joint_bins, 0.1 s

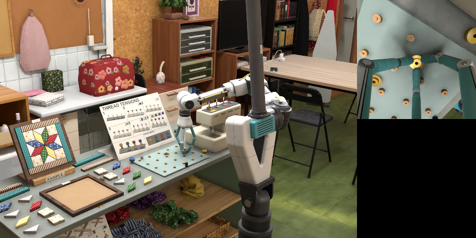R joints 109 45 -112 104 94 -75 -124, 627 -224 783, 0 0 -100, -100 -1 0, 16, tips 0 -13 198, 14 8 198, -13 7 198. Torso joints 238. Base. Camera -893 1388 1717, 66 -68 -32, -71 -70 1

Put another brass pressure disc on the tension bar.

131 129 130 130 130 125 128 2 128 128 128 128 128 128 128 128 128 128 128 128 128
